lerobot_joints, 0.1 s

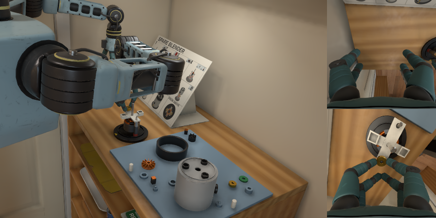R joints 83 5 -89 75 -97 88 62, 478 43 97, -1 0 -100, -99 -13 1, 17, tips 18 -16 130, 19 17 130, -19 6 128, -19 -7 128. L joints 105 34 -112 68 -73 82 -77, 584 235 160, 0 -1 -100, -31 -95 1, 91, tips 18 53 131, 19 -54 131, -19 -53 131, -19 53 131. Torso joints 758. Base. Camera -208 -672 577, 71 55 -44, 65 -75 10
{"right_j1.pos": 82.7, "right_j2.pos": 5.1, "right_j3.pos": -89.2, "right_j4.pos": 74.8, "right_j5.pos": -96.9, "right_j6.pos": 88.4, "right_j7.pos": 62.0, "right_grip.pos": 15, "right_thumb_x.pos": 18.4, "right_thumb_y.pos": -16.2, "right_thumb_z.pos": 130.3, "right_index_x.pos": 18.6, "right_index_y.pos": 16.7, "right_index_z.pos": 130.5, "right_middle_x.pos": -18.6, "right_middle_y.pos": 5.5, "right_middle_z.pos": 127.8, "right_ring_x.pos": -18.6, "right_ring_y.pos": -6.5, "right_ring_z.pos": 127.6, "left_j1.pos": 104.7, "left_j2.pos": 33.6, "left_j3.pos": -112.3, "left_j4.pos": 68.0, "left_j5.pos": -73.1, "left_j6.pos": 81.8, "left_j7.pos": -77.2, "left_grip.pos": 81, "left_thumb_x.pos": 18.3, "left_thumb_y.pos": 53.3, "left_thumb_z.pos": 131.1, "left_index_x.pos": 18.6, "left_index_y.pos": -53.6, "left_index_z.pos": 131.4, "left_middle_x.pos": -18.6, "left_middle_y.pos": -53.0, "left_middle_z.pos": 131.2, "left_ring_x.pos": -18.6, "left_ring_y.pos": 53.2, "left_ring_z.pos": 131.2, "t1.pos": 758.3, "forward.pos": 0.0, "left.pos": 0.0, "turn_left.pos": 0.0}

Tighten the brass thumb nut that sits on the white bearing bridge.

{"right_j1.pos": 82.1, "right_j2.pos": 4.2, "right_j3.pos": -88.1, "right_j4.pos": 71.4, "right_j5.pos": -97.9, "right_j6.pos": 89.1, "right_j7.pos": 97.8, "right_grip.pos": 2, "right_thumb_x.pos": 18.5, "right_thumb_y.pos": -6.7, "right_thumb_z.pos": 126.9, "right_index_x.pos": 18.6, "right_index_y.pos": 2.2, "right_index_z.pos": 125.2, "right_middle_x.pos": -18.6, "right_middle_y.pos": -1.2, "right_middle_z.pos": 124.8, "right_ring_x.pos": -18.6, "right_ring_y.pos": 0.2, "right_ring_z.pos": 124.7, "left_j1.pos": 104.7, "left_j2.pos": 33.6, "left_j3.pos": -112.3, "left_j4.pos": 68.1, "left_j5.pos": -73.1, "left_j6.pos": 81.8, "left_j7.pos": -77.2, "left_grip.pos": 81, "left_thumb_x.pos": 18.3, "left_thumb_y.pos": 53.3, "left_thumb_z.pos": 131.1, "left_index_x.pos": 18.6, "left_index_y.pos": -53.6, "left_index_z.pos": 131.4, "left_middle_x.pos": -18.6, "left_middle_y.pos": -52.7, "left_middle_z.pos": 131.6, "left_ring_x.pos": -18.6, "left_ring_y.pos": 52.9, "left_ring_z.pos": 131.5, "t1.pos": 758.3, "forward.pos": 0.1, "left.pos": 0.0, "turn_left.pos": 0.0}
